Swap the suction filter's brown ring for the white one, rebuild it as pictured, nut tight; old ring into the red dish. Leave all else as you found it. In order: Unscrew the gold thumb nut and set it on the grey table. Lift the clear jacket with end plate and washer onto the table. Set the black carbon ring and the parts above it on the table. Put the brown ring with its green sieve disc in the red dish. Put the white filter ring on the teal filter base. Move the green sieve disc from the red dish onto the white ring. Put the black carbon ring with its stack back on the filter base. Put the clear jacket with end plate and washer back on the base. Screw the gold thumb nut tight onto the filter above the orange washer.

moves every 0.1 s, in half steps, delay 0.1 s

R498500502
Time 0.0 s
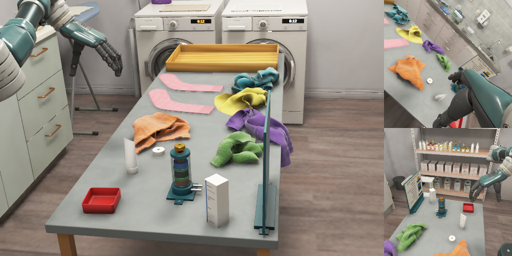C524 R437593552500600500600500501096t515488623i521606624m504606625r487607622l472604602e406566471

B504500500
B513500500
B526500500
B538500500
B546500501
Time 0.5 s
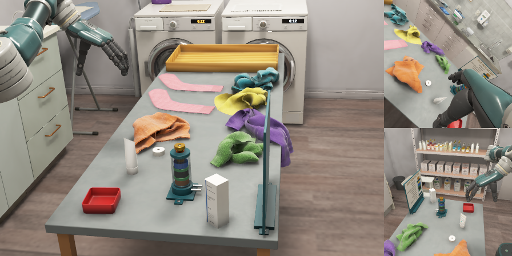C524 R444593552500600500600500501096t515488623i521606624m504606625r487607622l472604602e411566471

B547500501
B542500500
B533500500
B521500500
B508500500
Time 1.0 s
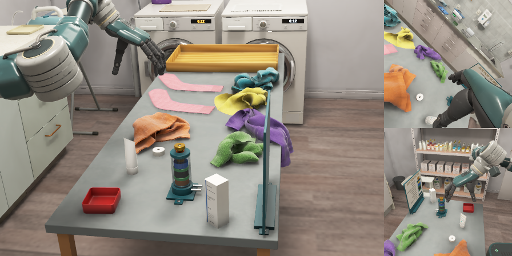C524 R466594553500600500600500501096t515488623i521606624m504606625r487607622l472604602e433566471

hold
hold
hold
hold
hold
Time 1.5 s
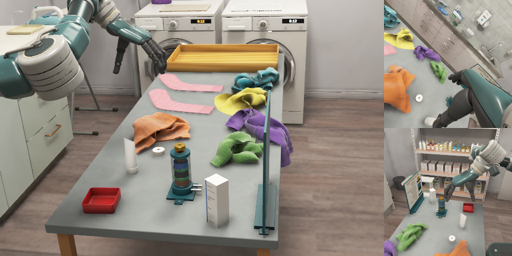C524 R466593552500600500600500501096t515488623i521606624m504606625r487607622l472604602e435566471

hold
hold
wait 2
Ri501500500r500489501l500498501
Ri502500500m501500500r500458494l502476507
Ri502500500m502500500r502437467l506446496
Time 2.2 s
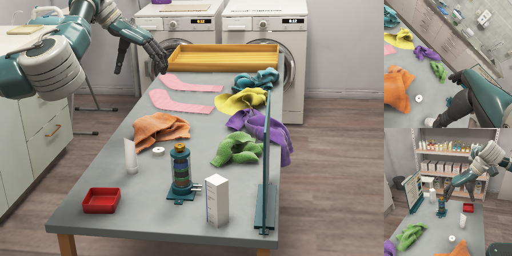C524 R466593553500600500600500501096t515488623i521606624m504606625r487604622l472604603e435566471

Rm502500500r503451448l507440468
Rr502479458l505464455
Rl501490466
Rl500501485
Rr500500498
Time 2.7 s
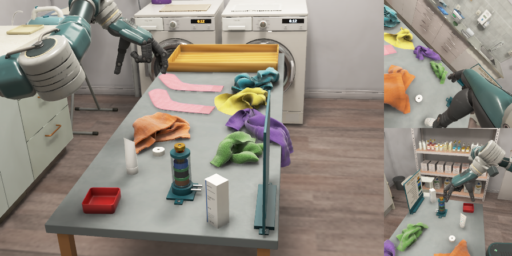C524 R466593553500600500600500501096t515488623i523606624m506606625r490539571l479538566e435566471

R498500502r500500498l500501497
R496502504502500502500r500500498
R492504510506500506500r500500498e500502496
R488508514512500510500l501500500e498498494
R483510520516502512500r500501499e498500492
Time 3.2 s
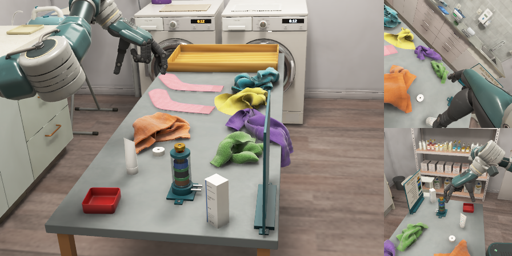C524 R465594553498600502600502501096t515488623i523606624m506606625r490539568l478539560e435566471

R477512523520504517500r500501499e498500492
R473512529525504523500e498500492
R467512533529506529500e496498486
R463508537533510533500e496500486
R457502541537512537500e494496484
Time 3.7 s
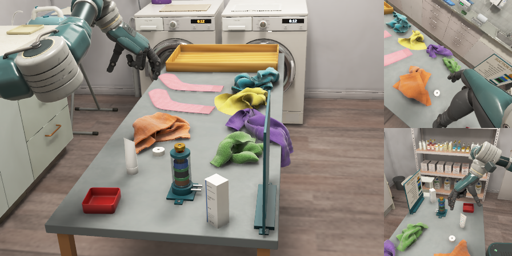C524 R459597560481596521598520500096t515488623i523606624m506606625r490540567l479539560e434566469

R453496545541516543500e495498482
R451486547545522551500e495500480
R453476547546526557500e495500480
R459464545548530563500e493500476
R465450545548536569500e493500478
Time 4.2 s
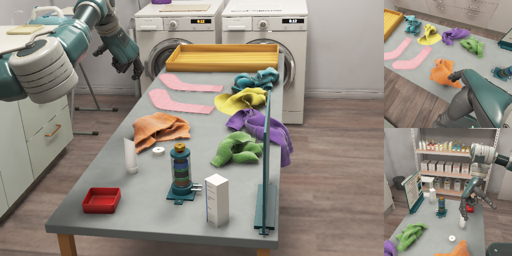C524 R447594573454567558582558499096t515488623i523606624m506606625r490540567l479539560e433565464

R477438541550542575500e491498476
R491426536550546581500e491500474
R511418526550550587500e489500470
R532414517547552593500e489500472
R554414506547554599500e489500474
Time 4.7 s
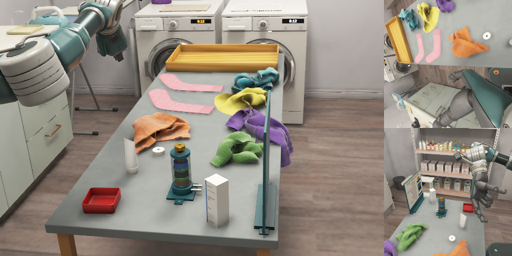C524 R443575583460500592528595512096t515488623i523606624m506606625r490540567l479539560e430564458

R572420494547556601500e489502474
R593432479547558605500e489502474
R607446463547558607500e487502472
R618466445547558609500e487504472
R620488431547558609500
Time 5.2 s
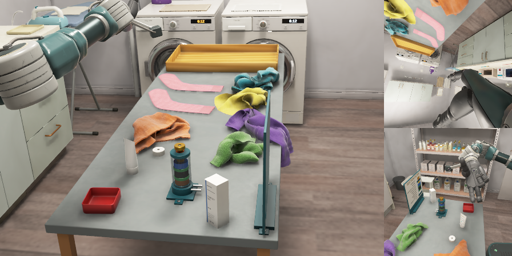C524 R466554580533456584459574554096t515488623i523606624m506606625r490540567l479539560e427562451

R618508419547560607500
R613532409547560605500
R599550403547560603500
R583566398545560599500e485500476
R565578398543560595500
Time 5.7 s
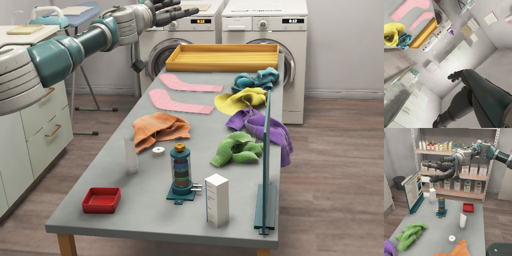C524 R499560556594497535465497594096t515488623i523606624m506606625r490540567l479539560e423563444

R545588397541560591500
R527590403540558585500
R509592410536556579500e487500482
R492590418532556575500e486496484
R480580425530554569500e488496486
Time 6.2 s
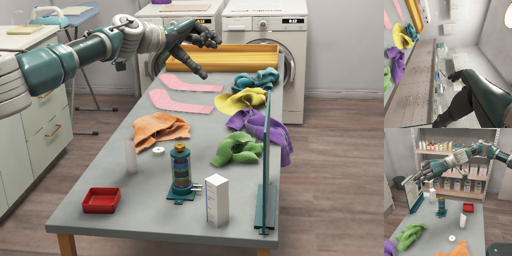C524 R510585529576565499534461585096t515488623i523606624m506606625r490540567l479539560e420563439

R472572435526548563500e488500486
R468564445522544555500e490500488
R463554453519540551500e492502490
R463544463515536544500e494502492
R465538469511532538500e494500494
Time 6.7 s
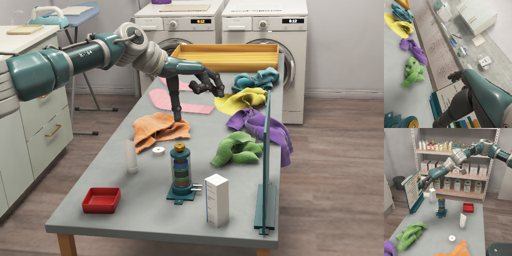C524 R501605512530595495583477552096t515488623i523606624m506606625r490540567l479539560e416563435

R467530475509526530500e494500494
R473522481507520524500e496500496
R478516487505514518500
R486508494502510512500
R492504498
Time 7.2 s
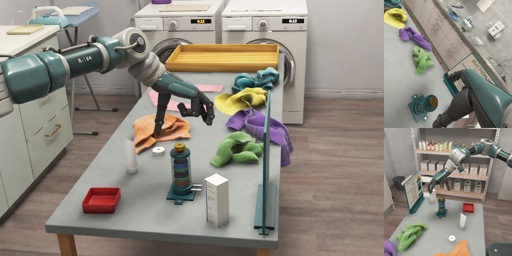C524 R493612505503600500595497531096t515488623i523606624m506606625r490540567l479539560e415563433

hold
hold
R498498502500500500500
hold
R498500504500508500500t500505501i500491501m500494500
R496504504500522500500t500511501i500486501m500489500
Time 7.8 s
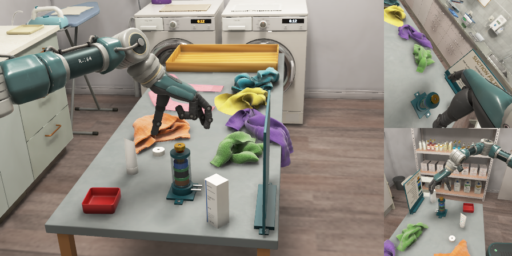C524 R492613505500600500596500528096t515488623i523605624m506606625r490540567l479539560e415563433

R496508506500532500500t500511501i500487500m500488500
R494510506500538500500t500512500i501489500m500488500
R494510506500538500500t500512500i501488500m500488500
R496508506498538500500t500512500i500487500m500488500
R496508506498538500500t500512500i500488500m500488500e517486529
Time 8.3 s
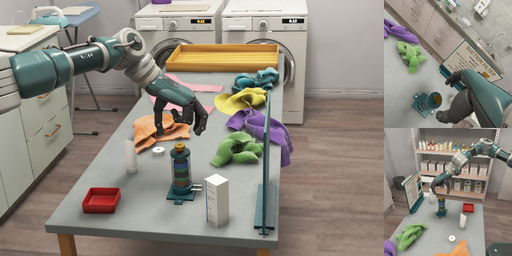C524 R491616506500600501600500499062t515507624i524582625m506586625r490540567l479539560e417562436

R496508506500538500500t500511500i500495500m500489500
R496508504500538500500t500508500i500497500m500495500
R496508504500538500500t500503500m500496500
R498508502498538500500t500499500m500499500
R498508504498538500500t500509498i499494499m500494498r500500498l500500499
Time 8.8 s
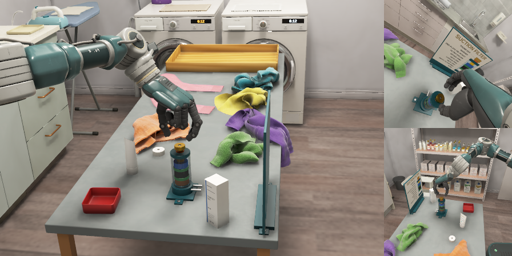C524 R491618506500600501594500465040t515519624i524574625m506574625r490540567l479539560e422559443

R496508504500538500500t500502500i500499500m500499500r500500499l500499500e517492535
R496508504500538500500t500508499i500496499m500496499r500500499l500500499e517496535
R496506502498538500500t500497501i500503501m500502501r500500501l500500501e517500533
R498508504500538502500
R498508502500538500500
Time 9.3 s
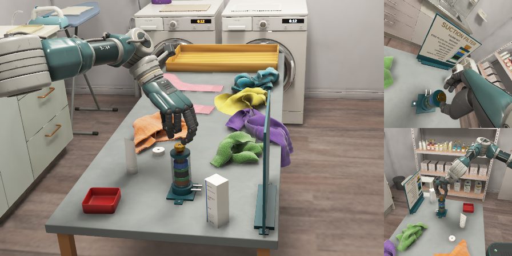C524 R490620507500600500577500436033t515524624i523572625m506571625r490540566l479539560e426559452

R498510502500538500500
R498510502498538500500
R498510502498538500500
R496510502500536500500e513504532
R498510502500532500500e511506528
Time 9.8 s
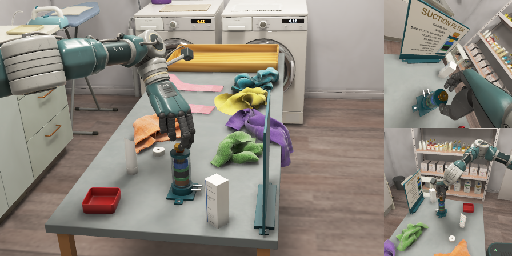C524 R490623507500600500550500414037t515521625i523573626m506573625r490540566l479539560e430561460

R498506502500522500500
hold
R498498500500502500500
hold
hold
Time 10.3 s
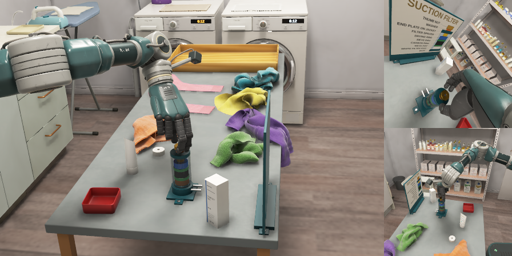C524 R490624507499600500539500408037t515521625i523573626m506573625r490540566l479539560e432562464

hold
hold
R496498504
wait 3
R502502500t500504500i500495500m500497500
R504506498t500506500i500493500m500495500
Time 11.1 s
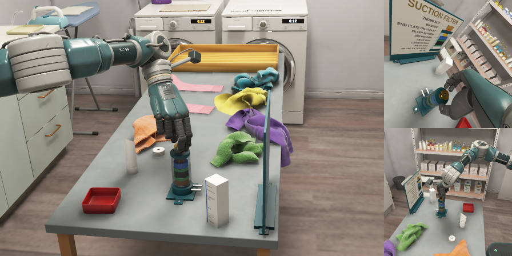C524 R490624507499600500539500408037t515521625i523573626m506573625r490540566l479539560e432561464

R504506498i500493500m500495500
R500502500498498500500t500505500i500493500m500495500
R498498502498496498500t500505500i500493500m500495500
R498498502500492498500t500505500i500493499m500495500
R498500502500488500500t500499500i500498499m500495500
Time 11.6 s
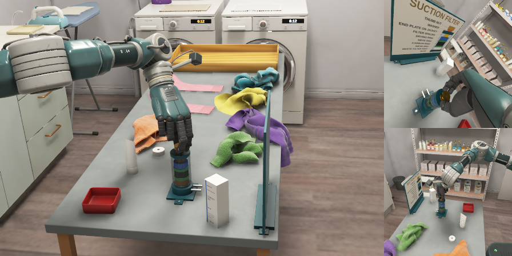C524 R491625506500600499541499409020t515529625i524563626m506565626r490540566l479539560e432562464

R498500502500482500500t500507498i499494498m500497499r500500499l500500499
R498498502500476500500t501522493i498488496m500492496r500500497l500500497
R498498502500468500500t503533486i497482493m500487493l501500497
R498498502500462500500i497483494r500500497l501501497
R498498502500458500500t502531487i497483494m499487494r500500497l501501497
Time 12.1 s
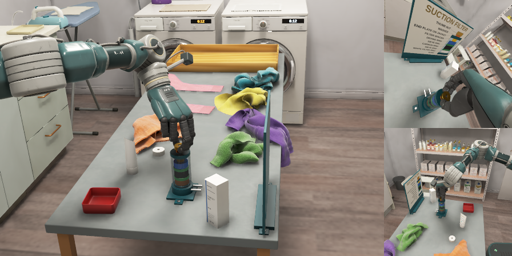C524 R491625507500600500559500419016t516531624i524561626m507562625r490540564l479539557e430562459

R498498500500458500500m499486494r500500497e483494465
R498498500500456500500t502531486i497481493m499485493r500500497l500500498
R498498500500458500500t503535484i497480492m499484493r500500497l500500498
R498498500500460500500l500500498
R498498500500460500500t502535484r500501498l500501498
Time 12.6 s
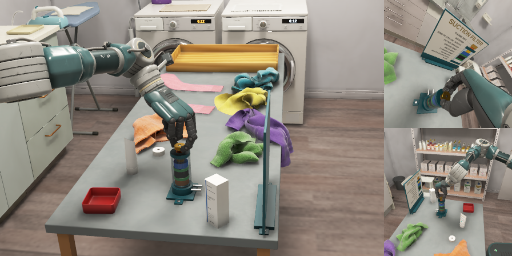C524 R491625507500600499585500447016t516531624i523561626m505562625r490540559l479540553e426561451

R498498500500460500500r500501498l500501498
R498498500500474500500
hold
Rr499502499l500501499
hold
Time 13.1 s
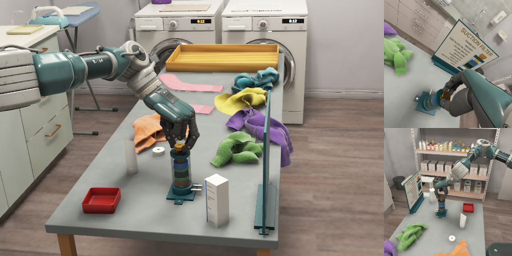C524 R491625507500600499594500467015t516531624i523561626m505562625r490541557l478541551e423562444

R498498500500498500500t501532486i498482493m501486493
R498498500500484500500t500528489i498484494m501488495r500501499e492498488
R498498500500466500500t499525490i498485494m500490495
R498500500500434500500t499523492i498487496m499490496
R498500500500408502500t499521493i498488496m499491496e464516445
R498500498502402500500t500520493i498489496e465512453
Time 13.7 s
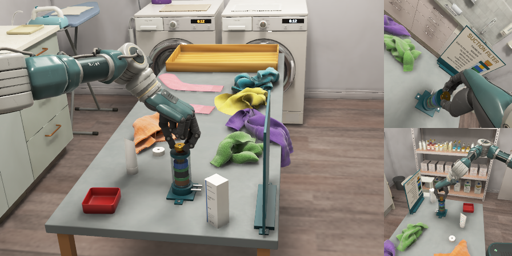C524 R491625507500600499600500491016t515530624i524560626m506563625r490543555l478542550e420563439

R500500498502410500500t500519493i498489496m500492496
R500500498500416500500t500519494i498490497
R500500500500420500500t500518494m500492497
R500500500502420500500e506532498
R500500498502420500500
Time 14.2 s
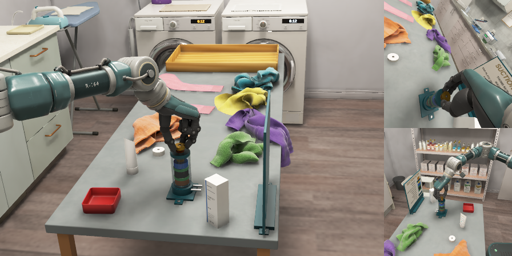C524 R490625507500600499576501565017t515530624i524560626m506563625r490543555l478542550e415569432

R500500500500412500500
R502500500500406500500
R502500500500396500500m500492497e550534563
R502500500500388500500t500517495
R500500502500384502500
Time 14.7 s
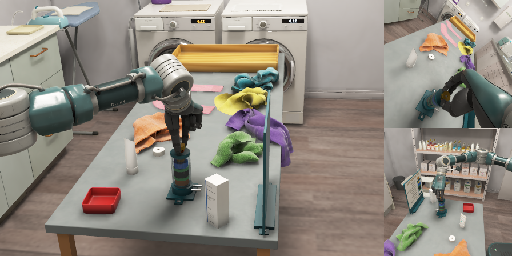C524 R490625506500600499507501600017t515530624i524561626m506563625r490543555l478542550e423578439

R500500502500382502500e564504634
R500500502500398502500
R500500504500424500500
R498500504500454500500
hold
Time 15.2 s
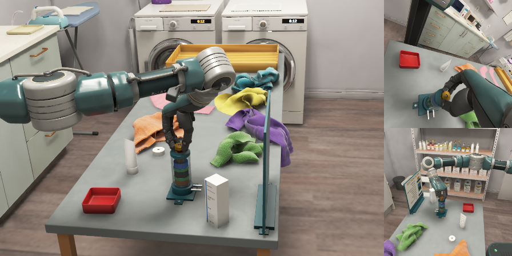C524 R491625506500600500426500568017t516530624i524561626m507563625r490543555l478542550e436579466

hold
hold
R498498504498504500500t500508498i499495499m500496499
R496496504500508500500t500499500i500501500m500500501
R496496504500514500500m500501500
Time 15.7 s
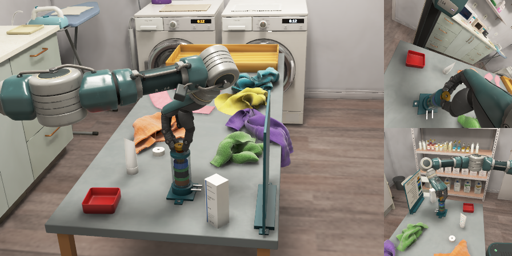C524 R491625506500600500422500562018t515530624i524562627m507564626r490543555l478542550e436579469

R496496502500520500500t500499500i500502500m500502500
R498498502500534500500t500499500i500502500m500502499
R498498502500552500500t500497500i500503500m500503500e482498441
R496500502498578498500t500494500i499509499m500505500r500499502l500499501
R496498500498600498500t500495500i499507499r500498506l501498505
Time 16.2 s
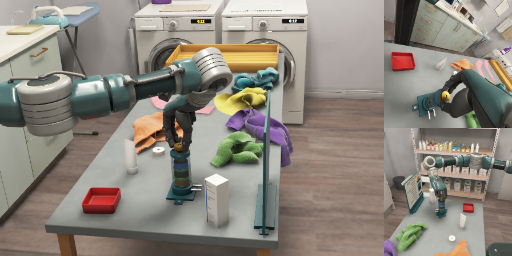C524 R491625507500600500445500583025t515526625i524566627m507567626r490543556l478542550e434580460

R496498500500610498500t500498500i500504499r500499504l501497505e443494392
R498498502502612498500r500499506l501499505
R498498504502606498500t500501500i500499500r500499505l500500503e446468428
R498498504502600498500i500499500r500499505l500500503e457452453
R498498504502590498500r500500502
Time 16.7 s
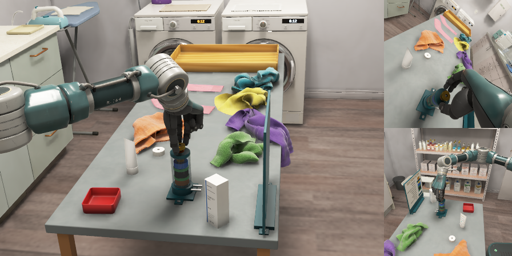C524 R491625506500600499535501594033t515523625i524571625m507571626r490540564l478540557e420576436

R498500504502584500500r500500501e478446489
R500500502500580500500l501500501
R500498504500578500500
R498498504500580500500e506474516
R498498502500582500500
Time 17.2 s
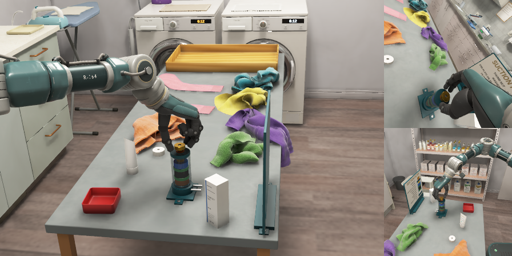C524 R491625506500600500588500547032t515523625i524570625m507571626r490540566l479539559e415561433

R500498502500592500500
R500498502498602498500
R498498504498608498500
R498498502500612500500e546482587
R498500502500614500500
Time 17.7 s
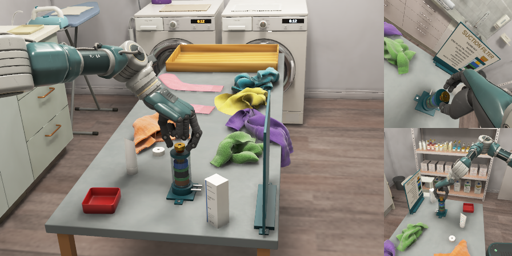C524 R491624507500600500593500463032t515523625i524570625m507571626r490540566l479539559e422557445

R498500502498614500500
R498502504498612502500e539514595
R498500502500614502500
R496500502500614502500
R496500502500612502500e528540579
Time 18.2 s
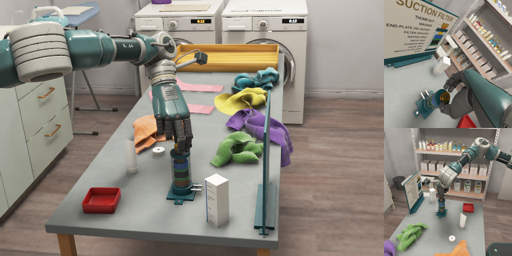C524 R491624506500600500519500402032t515523625i524570625m507571626r490540566l479539559e432557468

R498500502500612500500
R496500502498610500500e514524580
R496502502500592500500e506506574
R500496502500566498500e500498560
R498496502500536498500
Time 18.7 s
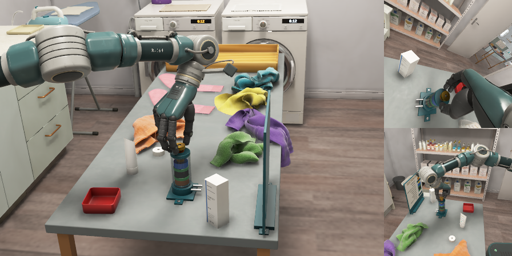C524 R491625507500600500434500425032t515523625i524570625m507571626r490540566l479539559e436564487

R498496502500514500500
hold
hold
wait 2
R496500500
hold
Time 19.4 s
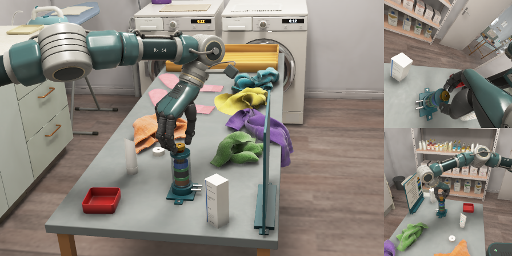C524 R491625507500600500426500433032t515523625i524570625m507571626r490540566l479539559e436564491

hold
hold
R496500502500496500500t500505500i500495500m500495500
R496500502500490500500t500511500i500490500m500489500
R498498502500474500500t500504499i500499500m500498499e496484502
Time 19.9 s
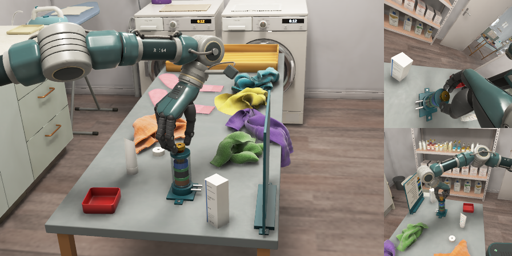C524 R491625506500600500427500431026t515526625i524567626m507568626r490540566l479539559e436564490

R498498502500456500500t500509498i499497499m499496498r500500498l500500499
R496498502500426500500t501514496i499494498m499494497r500500497l500500497
R496498500500402500500t501516495i499492498m499492497r500500497e483454450
R496498500500388500500t500515495r500500497l501500497e482464427
R496498500500386500500t499516495i499493498m500492497r500500497
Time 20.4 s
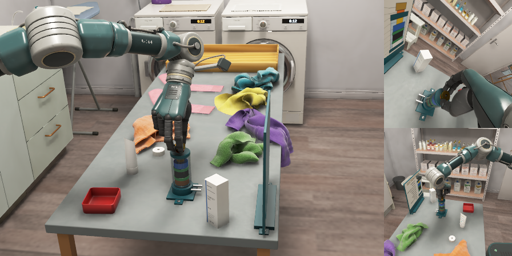C524 R491625507500600500479500402018t517531624i523564625m506564625r490540563l479539556e434555484

R498496500500384500500r500500497l501501498
R498498500500384498500m500493498r500500497l500500498
R498498500502384498500
R498498500502386500500r500501497l500500498
R498498500500386500500e459506403
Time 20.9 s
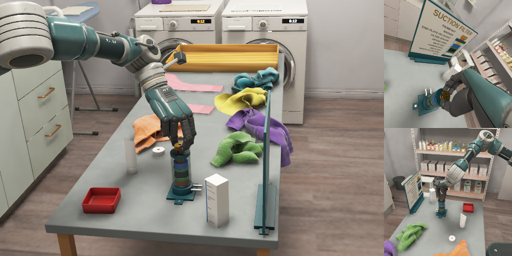C524 R490625506500600500573500431018t516531624i523563625m506564625r490540559l479540553e426548462

R498498500500386500500
R498498500500392500500t499516495r499501499l500501499e460524415
R500498500502398500500
R500498502502408498500
R500498500502416498500i499493498m500492497r500502499l500501499e481538455
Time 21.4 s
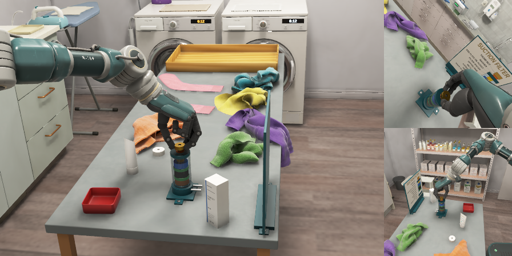C524 R490625506499600499598501520017t515531624i523563625m506564625r490541557l478541551e417552440

R500498500502422500500
R500498500502424500500t499510497i499496499m500494498
R498498500500424500500
R498500500500422500500t499513497i499495499
R498500502500416500500t500514495i500494498m500493497
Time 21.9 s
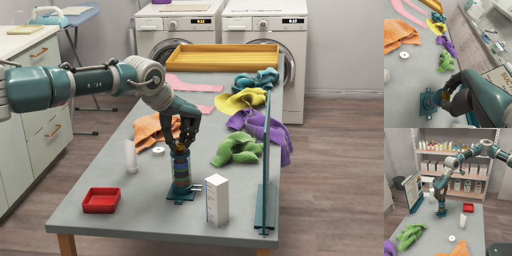C524 R490625506500600499563501577018t515531624i523563625m506564625r490543556l478542551e415564433

R498500502500408500500t499511497i500496499m500495498
R498500502500398500500t499513496i499495499m500494498
R498498502500390500500t499512497e558528580
R498500502500386500500t500513496i499494498
R498500502500384500500t500515495m500492497
